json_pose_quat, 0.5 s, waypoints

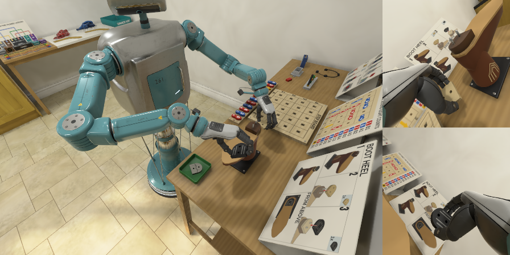R 613 -124 278, 49 21 -85, 78 33 53, 46, tips 15 16 124, 21 77 126, 5 77 125. L 571 201 134, 12 -5 -99, -91 40 -13, 47, tips 15 -14 124, 21 -76 125, 4 -77 125. Base. Camera 760 -468 730, -52 50 -70, 73 68 -6
{"right": {"position": [0.613, -0.124, 0.278], "rotation": [0.151, 0.533, 0.800, 0.230], "gripper": 0.046, "thumb": [0.015, 0.016, 0.124], "index": [0.021, 0.077, 0.126], "middle": [0.005, 0.077, 0.125]}, "left": {"position": [0.571, 0.201, 0.134], "rotation": [0.036, -0.546, 0.836, -0.053], "gripper": 0.047, "thumb": [0.015, -0.014, 0.124], "index": [0.021, -0.076, 0.125], "middle": [0.004, -0.077, 0.125]}, "base": [0.000, 0.000, 0.000]}

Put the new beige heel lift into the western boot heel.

{"right": {"position": [0.613, -0.124, 0.277], "rotation": [0.152, 0.534, 0.800, 0.228], "gripper": 0.031, "thumb": [0.017, 0.049, 0.115], "index": [0.021, 0.056, 0.121], "middle": [0.004, 0.064, 0.122]}, "left": {"position": [0.566, 0.161, 0.245], "rotation": [0.013, -0.594, 0.801, -0.070], "gripper": 0.033, "thumb": [0.015, -0.028, 0.122], "index": [0.021, -0.067, 0.124], "middle": [0.004, -0.072, 0.124]}, "base": [0.000, 0.001, 0.001]}
